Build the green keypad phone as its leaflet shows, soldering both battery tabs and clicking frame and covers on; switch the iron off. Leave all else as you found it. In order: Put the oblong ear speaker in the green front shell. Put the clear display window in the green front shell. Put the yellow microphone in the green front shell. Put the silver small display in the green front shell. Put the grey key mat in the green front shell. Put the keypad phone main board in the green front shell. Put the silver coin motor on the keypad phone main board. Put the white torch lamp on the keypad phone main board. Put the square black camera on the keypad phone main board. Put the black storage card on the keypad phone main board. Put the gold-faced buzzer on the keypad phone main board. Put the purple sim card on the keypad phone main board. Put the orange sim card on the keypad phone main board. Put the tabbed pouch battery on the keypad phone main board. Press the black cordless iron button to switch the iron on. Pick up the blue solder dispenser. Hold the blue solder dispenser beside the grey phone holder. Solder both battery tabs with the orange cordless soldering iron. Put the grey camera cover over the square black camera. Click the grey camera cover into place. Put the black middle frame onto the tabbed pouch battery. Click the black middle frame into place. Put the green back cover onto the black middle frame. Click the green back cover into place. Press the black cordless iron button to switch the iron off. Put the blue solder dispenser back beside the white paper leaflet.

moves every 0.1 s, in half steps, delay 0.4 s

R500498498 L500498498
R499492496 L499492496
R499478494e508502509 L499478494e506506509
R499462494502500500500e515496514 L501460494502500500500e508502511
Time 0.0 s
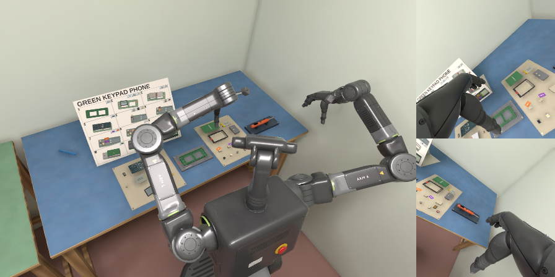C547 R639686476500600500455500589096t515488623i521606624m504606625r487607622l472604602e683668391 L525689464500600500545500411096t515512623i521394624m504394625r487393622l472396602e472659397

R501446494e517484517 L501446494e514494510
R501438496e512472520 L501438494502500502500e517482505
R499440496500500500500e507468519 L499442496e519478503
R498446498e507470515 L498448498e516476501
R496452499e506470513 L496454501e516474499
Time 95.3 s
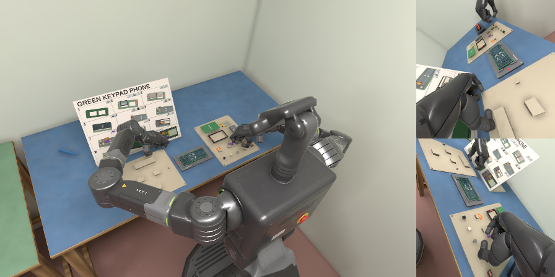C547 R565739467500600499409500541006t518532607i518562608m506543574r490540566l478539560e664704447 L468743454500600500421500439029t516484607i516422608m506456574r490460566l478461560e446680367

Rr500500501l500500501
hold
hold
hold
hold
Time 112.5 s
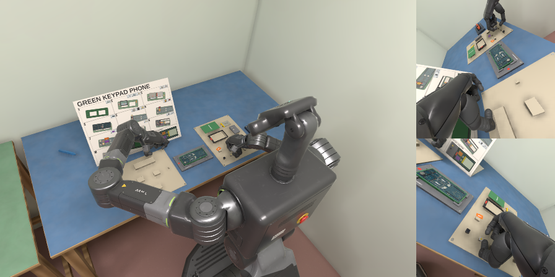C547 R557747462498600500447500585004t517533607i518561608m506543574r490541566l479539560e645726439 L468743454500600500421500439029t516484607i516422608m506456574r490460566l478461560e446680367

hold
hold
Rt500503500i500498500
Rt500505500i500495500
hold
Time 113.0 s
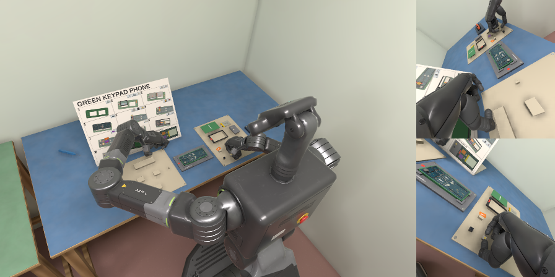C547 R556750461499600499445500584004t517533607i518561608m506543574r490541566l479539560e646727438 L468743454500600500421500439029t516484607i516422608m506456574r490460566l478461560e446680367

Ri500495500
Rt500497500i500499500
Rt501499498i501498498m500501499r500500499l500500499
Rt501500498i501498498m500500497r500500497l500500497
Rt500503499i500497499m500500497
Rm500500497r500500497l501500497
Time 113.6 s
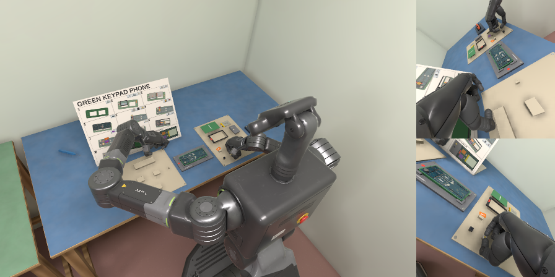C547 R556750461499600499445500584000t517537607i518557608m506543574r490541566l479539560e646727438 L468743454500600500421500439029t516484607i516422608m506456574r490460566l478461560e446680367

Rm500500497r500500497
Rm500500497l500501498
Rt500502499m500500497r499501498
R500492500
R500480500
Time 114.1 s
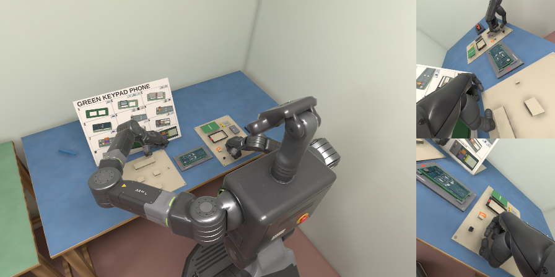C547 R556750461499600499445500584000t517536606i519555607m506543571r491541563l479539557e646727438 L468743454500600500421500439029t516484607i516422608m506456574r490460566l478461560e446680367

R500474500
hold
R501492498
hold
hold
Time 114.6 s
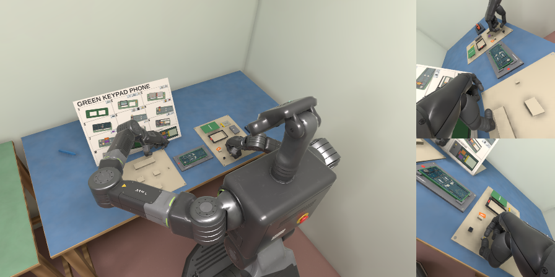C547 R556749461499600499445500584000t517536606i519555608m506543567r490541560l479540555e646726438 L468743454500600500421500439029t516484607i516422608m506456574r490460566l478461560e446680367

hold
R480492494
R456486491
R425486487500502500500
R404492486
R390496481500502500500e378520509
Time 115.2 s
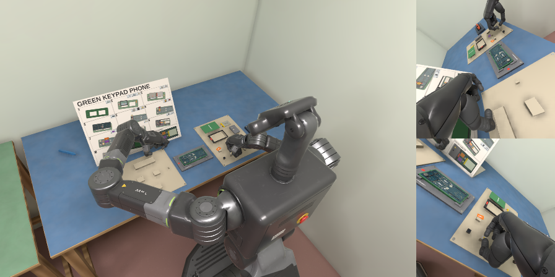C547 R556746461499600499445500584000t517536606i519555608m506543567r490541560l479540555e645726439 L468743454500600500421500439029t516484607i516422608m506456574r490460566l478461560e446680367

R386498481500502500500e378510504
R387498479e381504499
R385498478499502502500e384498492
R387498479501502503500e388494489
R390498481501504503500e394486486
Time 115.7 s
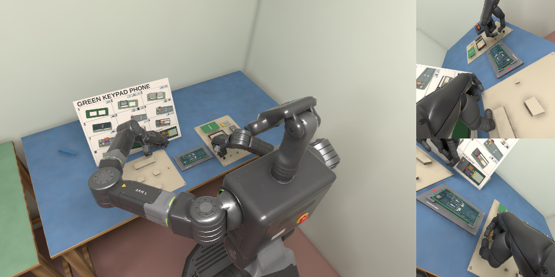C547 R536745458499600499446500584000t517536606i519555608m506543567r490541560l479540555e624731441 L468743454500600500421500439029t516484607i516422608m506456574r490460566l478461560e446680367

R401502484m500500501
R416504486i501497498m500501500
R443512489t501503499l500501499
R464516493
R485514497t500503499m500500499r500500499
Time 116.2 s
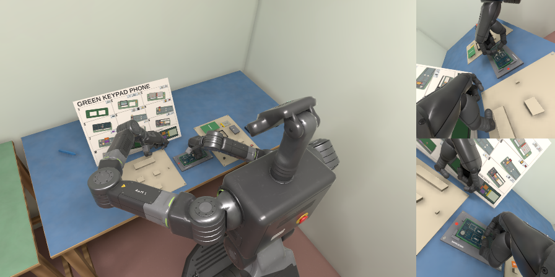C547 R509745454499600499448500586000t517536606i519555608m506543567r490541560l479540555e596731440 L468743454500600500421500439029t516484607i516422608m506456574r490460566l478461560e446680367

hold
hold
hold
hold
hold
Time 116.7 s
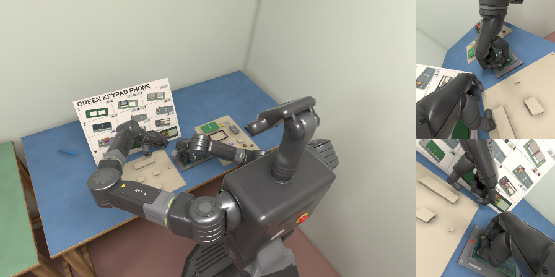C547 R497748452498600499448500586000t518536607i519555607m506544567r490541559l478541554e585728437 L468743454500600500421500439029t516484607i516422608m506456574r490460566l478461560e446680367

R504498500
hold
hold
hold
hold
hold
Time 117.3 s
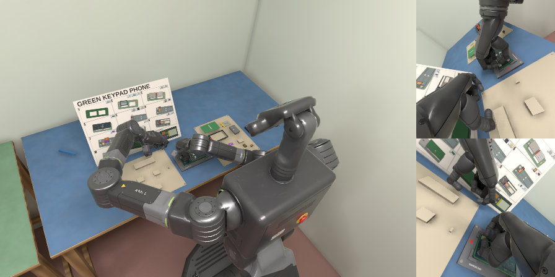C547 R497748452498600499448500586000t518536607i519555607m506544566r490541559l478541554e585729437 L468743454500600500421500439029t516484607i516422608m506456574r490460566l478461560e446680367

R503496499
hold
hold
R503500499501502498500
R504502498499502497500
R504504498
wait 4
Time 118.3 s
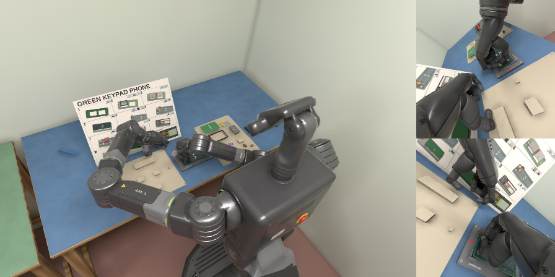C547 R498748452499600499449500586000t518536607i519555607m506544566r490541559l478541554e585729437 L468743454500600500421500439029t516484607i516422608m506456574r490460566l478461560e446680367

R502496501
R502498501
hold
R503500499
hold
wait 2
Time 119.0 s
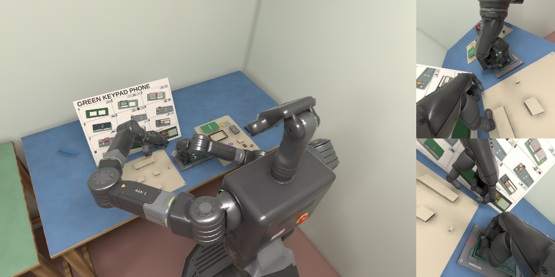C547 R498748452499600499449501586000t518536607i519555607m506544566r490541559l478541554e585729437 L468743454500600500421500439029t516484607i516422608m506456574r490460566l478461560e446680367

Rt500502499i500499500
Rt500499500i500500501
Ri500501500
Rt500498500i500502499
Rt500497500i499505500m500500503r500500502l500500502
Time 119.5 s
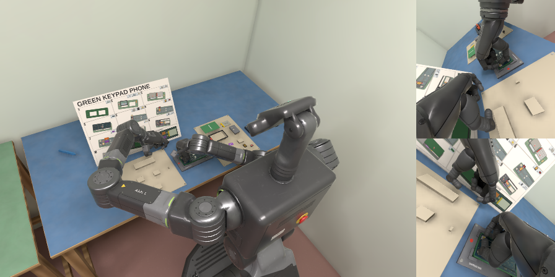C547 R498749452499600499449501586000t518536607i519555607m506544566r490541559l478541554e585729437 L468743454500600500421500439029t516484607i516422608m506456574r490460566l478461560e446680367

Rt500498500m500499505r500500503
Rm500500506r500500503
Rm500500502r500500503l500500502
R503492499m500500502
R503480499m500500502r500500502l500500502
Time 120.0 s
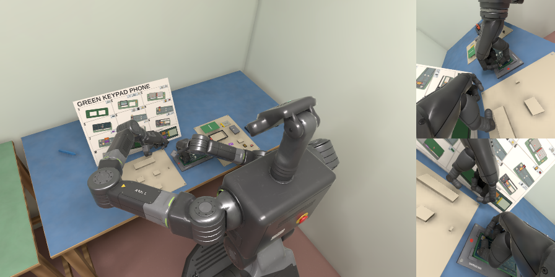C547 R498749452499600499449501586001t517534606i519556607m506544566r490541559l478541554e585729437 L468743454500600500421500439029t516484607i516422608m506456574r490460566l478461560e446680367

R506472502r500500502
R511472505
R513480506r500499501l501499501
hold
hold
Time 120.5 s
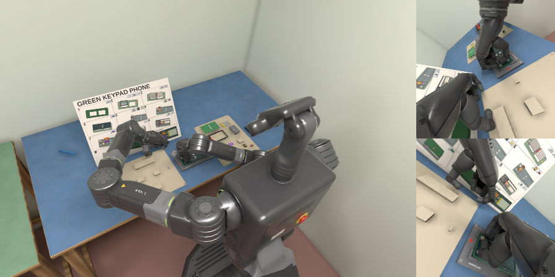C547 R498748452499600499449501586004t517533606i518560608m506543573r490541564l478541557e585728437 L468743454500600500421500439029t516484607i516422608m506456574r490460566l478461560e446680367

hold
R501498498499484502500l500499501
R501498498498468503500
R502500501497452505500
R500502500497442505500
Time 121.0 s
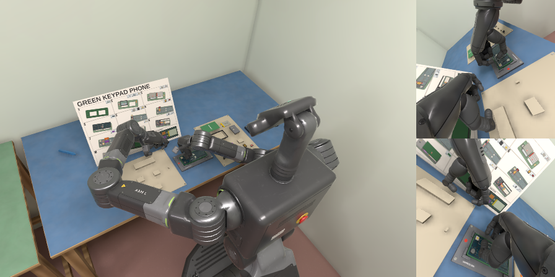C547 R499744453499600499449501586004t517533606i518560608m506544574r490540566l478540559e585728438 L468743454500600500421500439029t516484607i516422608m506456574r490460566l478461560e446680367

R500502500497436505500e542486539
R499500497495432504500
R498500499492432505500
R498502499492432505500
R498502499492432505500
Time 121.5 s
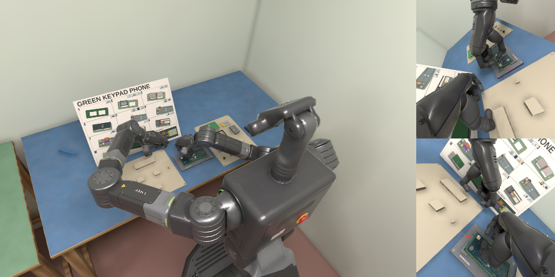C547 R499744453498600496424501565004t517533606i518560608m506544574r490540566l478539560e590727442 L468743454500600500421500439029t516484607i516422608m506456574r490460566l478461560e446680367

R498502499493432503500
R497500498492432502500
R497502498493432500500
R497502498493432500500
R497500498493436500500
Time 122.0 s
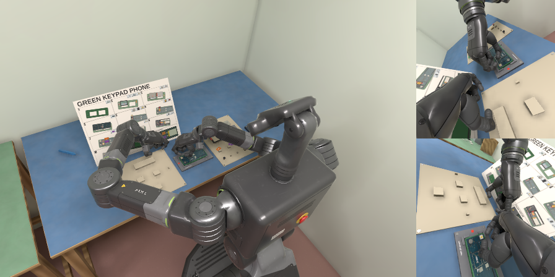C547 R498745453499600490401501514004t517533606i518560608m506544574r490540566l478539560e597722451 L468743454500600500421500439029t516484607i516422608m506456574r490460566l478461560e446680367

R498500499494444498500
R498500499496454500500
R501498498498472499500
hold
R503498499500498500500
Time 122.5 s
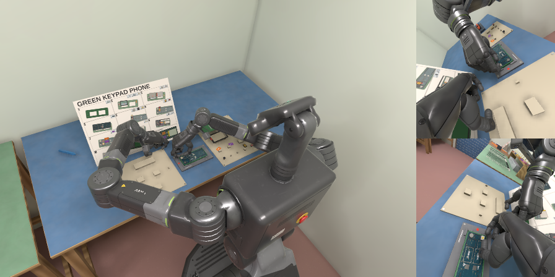C547 R497746452506599486408500461004t517533606i518560608m506544574r490540566l478539560e590715455 L468743454500600500421500439029t516484607i516422608m506456574r490460566l478461560e446680367

hold
hold
hold
hold
hold
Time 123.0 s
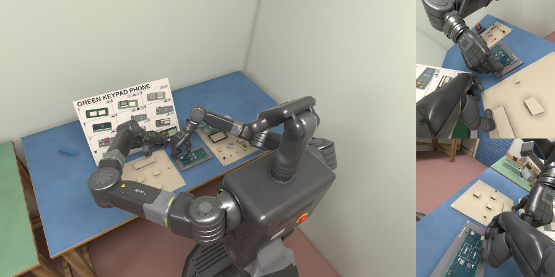C547 R497746452509599486416500446004t517533606i518560608m506544574r490540566l478539560e585711456 L468743454500600500421500439029t516484607i516422608m506456574r490460566l478461560e446680367

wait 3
R502508497
R500516496
R500516496
hold
R503498499
R506496502
hold
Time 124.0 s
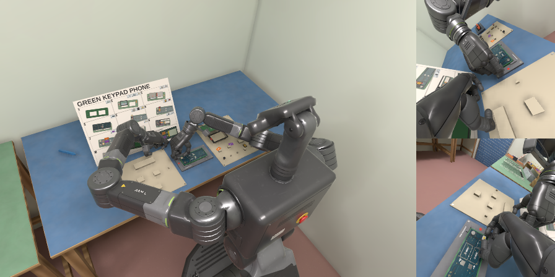C547 R496749452509599486416500446004t517533606i518560608m506544574r490540566l478539560e585712455 L468743454500600500421500439029t516484607i516422608m506456574r490460566l478461560e446680367

R508498503
R506498502
R508498503
hold
hold
R501496498
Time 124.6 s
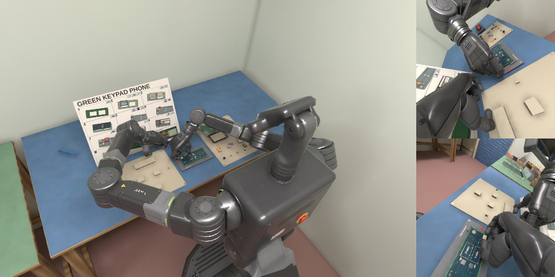C547 R497749452509599486416500446004t517533606i518560608m506544574r490540566l478539560e585712455 L468743454500600500421500439029t516484607i516422608m506456574r490460566l478461560e446680367

R501494498
R500484500
R500476500
R497470505
R497474508
